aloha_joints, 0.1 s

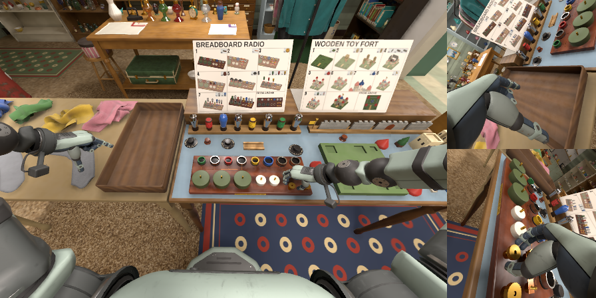R joints 139 42 -9 124 -14 -5 -91, 397 -252 813, 0 0 -100, 56 83 0, 33, tips 12 17 105, 20 62 105, 5 62 105, -8 34 55. L joints 150 11 -58 116 -62 -18 -54, 402 386 976, 0 0 -100, -86 50 0, 61, tips 12 11 103, 13 -89 104, 5 -36 62, -9 -34 55. Torso joints 670. Base. Camera 125 1 1397, 59 1 -80, 2 -100 0
[2.621, 0.192, -1.020, 2.028, -1.083, -0.322, -0.947, 0.76, 0.012, 0.011, 0.103, 0.013, -0.089, 0.104, 0.005, -0.036, 0.062, -0.009, -0.034, 0.055, 2.421, 0.734, -0.151, 2.158, -0.238, -0.088, -1.594, 0.41, 0.012, 0.017, 0.105, 0.020, 0.062, 0.105, 0.005, 0.062, 0.105, -0.008, 0.034, 0.055, 0.670, 0.000, 0.000, 0.000]

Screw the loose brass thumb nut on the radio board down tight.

[2.621, 0.192, -1.020, 2.029, -1.083, -0.322, -0.948, 0.76, 0.012, 0.011, 0.103, 0.013, -0.090, 0.104, 0.005, -0.036, 0.062, -0.009, -0.034, 0.055, 2.336, 0.640, -0.117, 1.986, -0.291, -0.457, -1.863, 0.41, 0.012, 0.017, 0.105, 0.020, 0.062, 0.105, 0.005, 0.062, 0.105, -0.008, 0.034, 0.055, 0.670, 0.000, 0.000, 0.000]
